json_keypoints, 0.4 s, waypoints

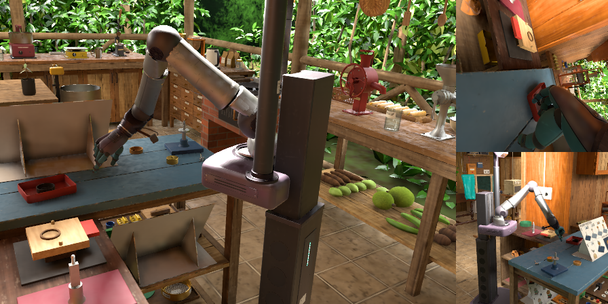R 558 187 76, 46 6 -89, -12 99 0, 48, tips 15 4 124, 15 90 126, 6 44 74, -10 40 66, -22 39 60. Base. Camera -553 1037 626, 53 -78 -34, -81 -58 5
{"arm": {"points": [503.3, 180.4, 182.6, 562.3, 153.9, 76.0, 554.0, 221.1, 76.3], "thumb": [14.9, 4.1, 124.2], "index": [15.0, 89.8, 125.6], "middle": [6.4, 43.7, 74.3], "ring": [-9.9, 39.9, 66.0], "little": [-21.5, 38.9, 59.8]}, "base": [0.0, 0.0, 0.000]}

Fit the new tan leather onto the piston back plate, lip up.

{"arm": {"points": [489.0, 80.9, 182.7, 541.9, 46.7, 75.1, 542.5, 114.7, 75.3], "thumb": [15.0, 3.7, 124.2], "index": [15.1, 90.0, 125.6], "middle": [6.4, 43.7, 74.4], "ring": [-10.0, 40.1, 65.5], "little": [-21.3, 38.8, 59.8]}, "base": [0.1, 0.0, 0.000]}
